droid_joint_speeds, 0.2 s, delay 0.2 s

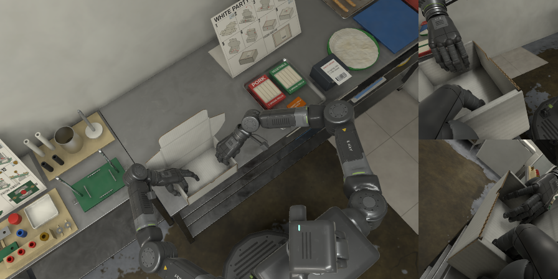R joints 79 36 -100 83 120 -46 -63, 475 -79 861, 0 8 -100, -1 100 8, 3, tips 16 38 124, 24 56 125, 3 56 126, -12 57 121, -27 57 110. L joints 60 24 -55 49 103 -96 -68, 477 147 863, -41 -6 -91, 7 99 -10, 41, tips 13 -31 125, 23 -53 123, 2 -123 121, -13 -121 115, -41 -107 100. Torso joints 325. Base. Camera 52 235 2261, 36 -20 -91, -58 -81 -5

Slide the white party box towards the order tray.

[0.01, -0.18, 0.01, -0.17, 0.01, -0.01, 0.03, 1.00, 0.000, 0.000, 0.000, 0.000, 0.000, 0.000, 0.000, 0.000, 0.000, -0.002, -0.011, -0.001, 0.002, -0.005, -0.004, 0.11, -0.04, 0.00, -0.32, -0.03, -0.12, -0.21, 0.73, 0.000, 0.000, 0.000, 0.000, 0.000, 0.000, 0.000, 0.000, 0.000, 0.000, 0.000, 0.000, 0.000, 0.000, 0.000, 0.000, 0.000, 0.000, 0.00]
